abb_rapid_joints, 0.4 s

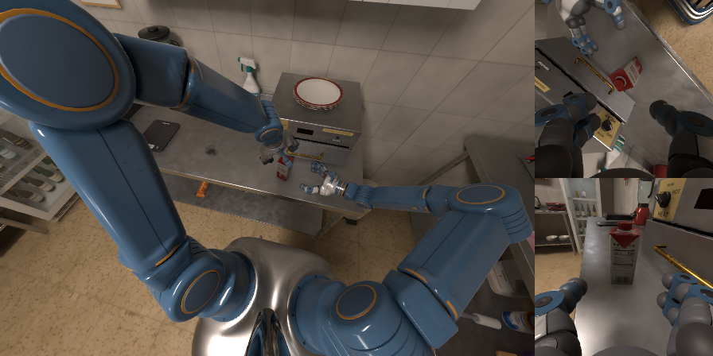R joints 39 66 20 104 66 45 -77, 480 -62 83, 30 93 -20, 95 -31 0, 85, tips 0 -55 116, 15 53 117, -15 53 117. L joints -17 18 0 127 -50 23 13, 445 73 252, 40 -13 -91, -63 68 -38, 59, tips 0 42 116, 15 -40 118, -15 -40 117. Torso joints 310. Camera 47 17 730, 51 13 -85, 25 -97 0
T_ROB_R: MoveAbsJ [38.6,65.5,19.8,104.4,65.9,45.3,-76.7], vmax, fine, tool0;
T_ROB_R: g_MoveTo 85.5;
T_ROB_R: Set_thumb [0.0,-54.7,115.8];
T_ROB_R: Set_index [14.9,53.5,117.2];
T_ROB_R: Set_middle [-14.8,53.2,117.2];
T_ROB_L: MoveAbsJ [-17.4,18.1,0.4,126.8,-50.0,23.2,13.3], vmax, fine, tool0;
T_ROB_L: g_MoveTo 59.4;
T_ROB_L: Set_thumb [0.0,41.8,115.6];
T_ROB_L: Set_index [15.3,-40.2,117.5];
T_ROB_L: Set_middle [-15.2,-40.3,117.2];
Set_torso [310.3];

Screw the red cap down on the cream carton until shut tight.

Stop;
